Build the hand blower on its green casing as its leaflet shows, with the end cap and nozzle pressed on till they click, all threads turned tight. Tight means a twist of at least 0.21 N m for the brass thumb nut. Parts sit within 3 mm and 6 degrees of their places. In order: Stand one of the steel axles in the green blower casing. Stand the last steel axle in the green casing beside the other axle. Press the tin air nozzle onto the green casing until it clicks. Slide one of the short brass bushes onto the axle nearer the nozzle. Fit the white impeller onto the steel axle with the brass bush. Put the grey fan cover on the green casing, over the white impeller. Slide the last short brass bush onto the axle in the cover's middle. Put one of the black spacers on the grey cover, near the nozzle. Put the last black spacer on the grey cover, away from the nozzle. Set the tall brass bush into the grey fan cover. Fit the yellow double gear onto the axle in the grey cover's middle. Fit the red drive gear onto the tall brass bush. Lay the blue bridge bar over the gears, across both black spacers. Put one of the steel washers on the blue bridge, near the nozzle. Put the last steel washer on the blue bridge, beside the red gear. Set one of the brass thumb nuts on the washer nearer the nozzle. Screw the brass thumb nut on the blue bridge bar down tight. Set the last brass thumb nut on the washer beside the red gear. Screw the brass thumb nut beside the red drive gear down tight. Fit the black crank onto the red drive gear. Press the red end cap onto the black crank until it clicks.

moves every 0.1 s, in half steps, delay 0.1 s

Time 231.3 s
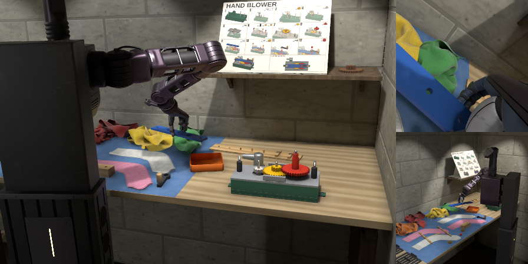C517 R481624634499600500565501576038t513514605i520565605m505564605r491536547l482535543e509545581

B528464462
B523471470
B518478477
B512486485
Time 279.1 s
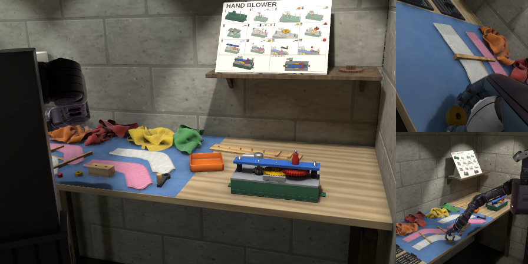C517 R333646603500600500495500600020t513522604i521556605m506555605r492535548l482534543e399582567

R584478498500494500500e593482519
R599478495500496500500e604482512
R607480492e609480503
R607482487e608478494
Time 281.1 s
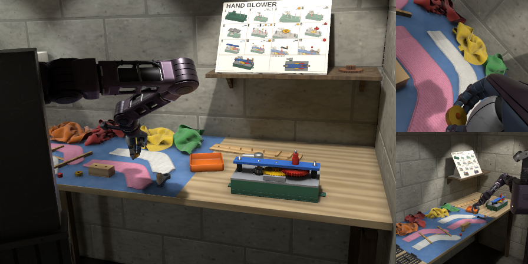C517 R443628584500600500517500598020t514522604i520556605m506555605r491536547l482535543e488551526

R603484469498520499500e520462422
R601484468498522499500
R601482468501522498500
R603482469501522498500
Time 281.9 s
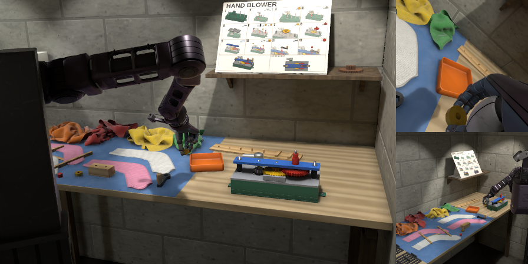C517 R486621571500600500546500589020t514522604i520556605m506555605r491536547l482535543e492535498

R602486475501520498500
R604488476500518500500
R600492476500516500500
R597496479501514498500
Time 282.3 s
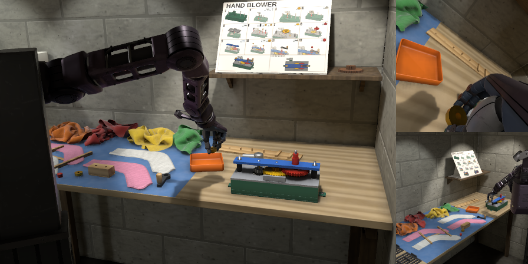C517 R509619565500600500560500580020t514522604i520556605m506555605r491536547l482535543e490529496

R578498483499510497500
R555500488499506497500
R525500494
R507498498500502500500
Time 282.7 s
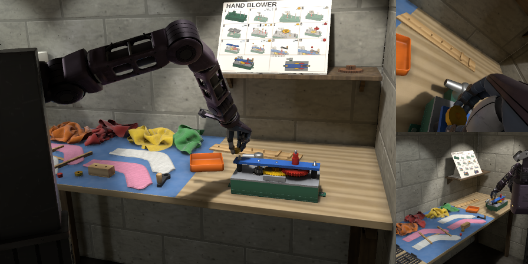C517 R529618560500600500567500575020t514522604i520556605m506555605r491536547l482535543e490527502

hold
hold
R493502502499500496500
R492506504500500494500
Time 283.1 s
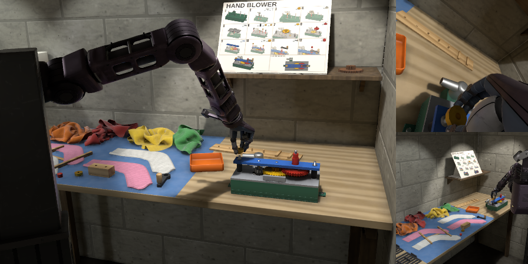C517 R531618560500600500567500574020t514522604i520556605m506555605r491536547l482535543e490526503

R497508503
R501510503
R501510503
R497510501
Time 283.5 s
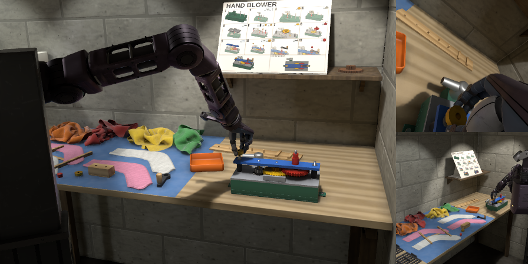C517 R531620560502600500567498574020t514522604i520556605m506555605r491536547l482535543e490530501

R496506501
hold
Rt502526490m499490497
hold
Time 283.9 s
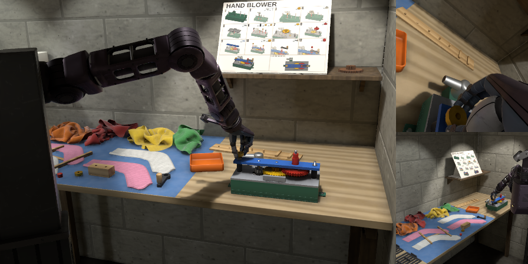C517 R531622561502600500567498574020t514522604i520556605m506554605r491536547l482535543e491531501

hold
hold
hold
hold
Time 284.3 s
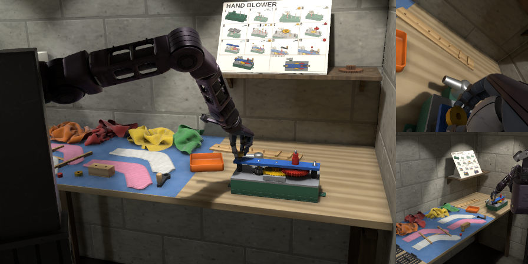C517 R531622561502600500567498574020t513522604i520556605m505555605r491536547l482535543e491531501

hold
R495502502499500502500t503524492i498486496m500490496
R492506504501502504500t502522492m500491496
R494504504501514504500t502521493i498487496m500492497
R492502504499534502500t503520494i499488496
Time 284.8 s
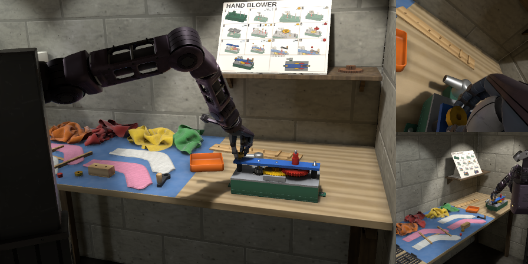C517 R530622561501600500568499573021t512522604i519556606m505555605r491536547l482535543e491531502

R492502504500562500500
R494502504500588500500t505519494
R495502502500604500500i498489497m500492497
R494502504500608500500
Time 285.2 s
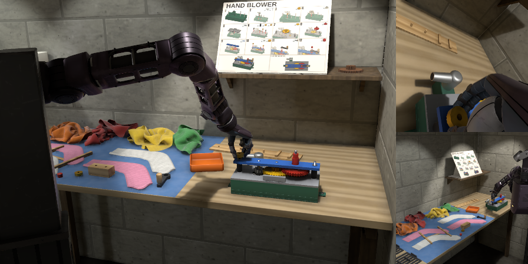C517 R530622561500600500593500538021t511522604i520555605m505555605r491536547l482535543e491535502

R494502504500602500500
R494502504500586500500t504514497i499492498m500494498
R494502504500558500500t501505499i500497499m500498499
R494502504499530502500t500499500i500501500m500501500
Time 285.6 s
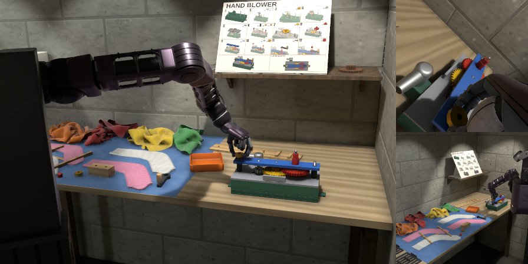C517 R530622561500600501594500467021t511522604i519556606m505556605r491536547l482535543e491541513

Rt500497500i500503500m500503500
R495502502500498500500t501494500i500504500m500504500
R496500501500492500500t502490500i500509500m500509500r500498502l500500502
R496500501498492499500t501493500i500508499m500509499r500499502l500499502
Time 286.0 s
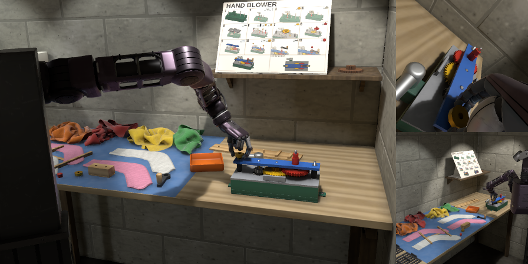C517 R530623561500600500589500455026t511520604i520559606m505559606r491536547l482535543e491543516

R498498499i500504499m500506499r500498505l501498505
Rt501500500m500501500r500500504l500499503
Ri500499500m500498500r500499503
Rr500500502l500500501
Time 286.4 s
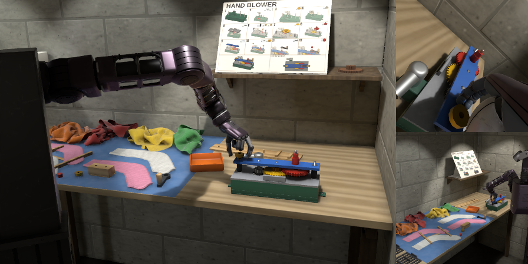C517 R530623561500600500591500459042t512512604i520566605m505568605r492534552l482533547e491543515

Rl501500501
Rr500500502
R503498497l500500501
R513498494r500500502l500500501
R518498496500496500500l500500501
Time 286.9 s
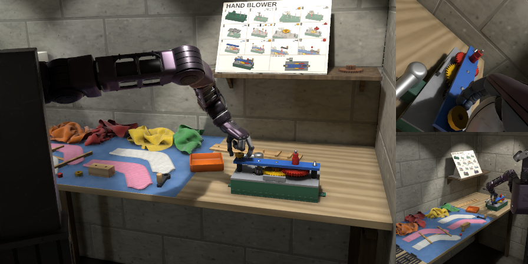C517 R531623561500600500591500459040t513513604i520566605m505566605r492534554l482533548e491543515

R519498505500492500500l500500501
R521498507501490498500
R523498506501490498500
R522498499500490500500t500506500l501500501
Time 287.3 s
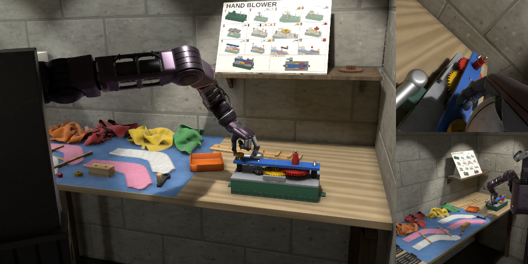C517 R535622562500600500593500464045t513508604i520566605m505566605r492534556l482533549e491543516

R519498490500488500500t500508500
R513498481501488498500t498510499e504498482
R507500475501490498500t496511499
R497500473500490500500t492511499
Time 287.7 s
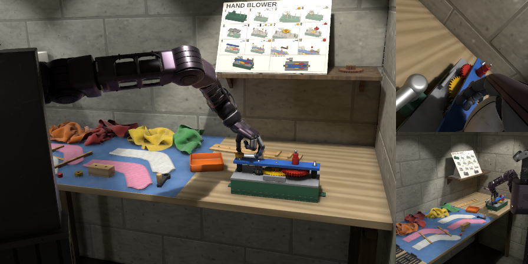C517 R539623561500600500596500472043t520510604i520566605m505566605r492534556l482533550e491543514

R490498475498488499500t491510499
R485498477498488499500t487509500
R481498482498488499500t484507500
R479498488498486499500t480504500
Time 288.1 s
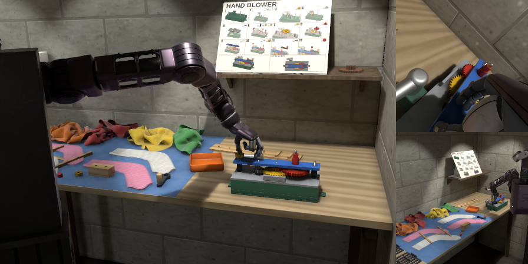C517 R536623560500600501598500479036t529517603i520566605m505566605r492534556l482533550e491541510

R481500495498486499500t477500500
R485500501498488499500t475498500
R495498507498488499500t476499499
R507498511500486500500t477503497
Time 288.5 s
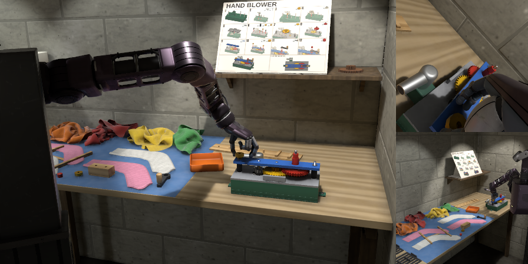C517 R533623561500600500599500488040t515513605i520566605m505566605r492534556l482533550e491540510

R514500514500488500500
R520500509501488498500t491508498
R523498502501488498500t496511498
R524496494498488499500t500516499
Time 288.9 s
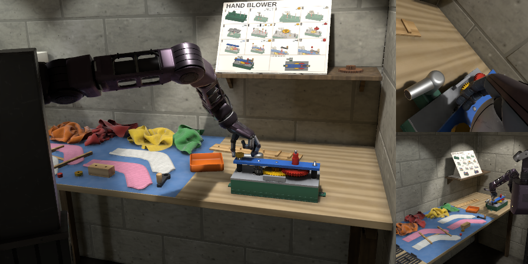C517 R535623564500600501600500497050t498503602i520566605m505566605r492534556l482533550e491541511

R524498485498488499500t503520499
R522498480501488498500t505524499
R520498475501490498500t506528499
R514500473499490497500t505531498
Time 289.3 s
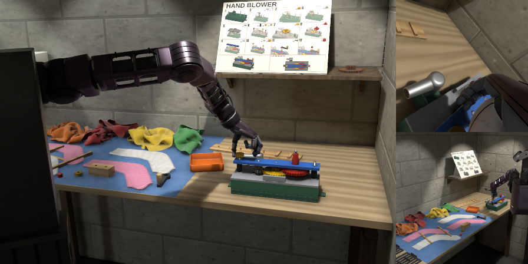C517 R536623563499600501600501505055t506498604i520566605m505566605r492534556l482533550e491540510

R504500476499488497500t503534496
R495500485500488500500t504536495
R480500503502488501500t510522495
R474498512500488500500t506508498
